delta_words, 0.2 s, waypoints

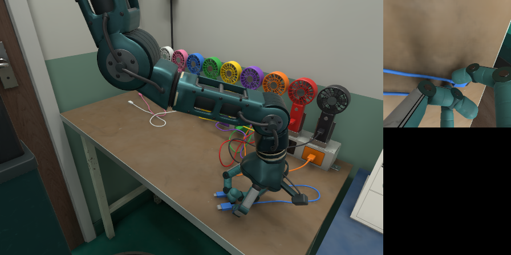R 108 439 390, -43 90 -8, -89 -43 -17, 25, tips 0 29 106, 14 8 137, -14 8 136. Base. Camera 439, 1 50 86, 100 -1 0

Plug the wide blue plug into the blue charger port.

R left 4 down 2 ccw 1 close 1t500500499i500500499m500500500 B500500500
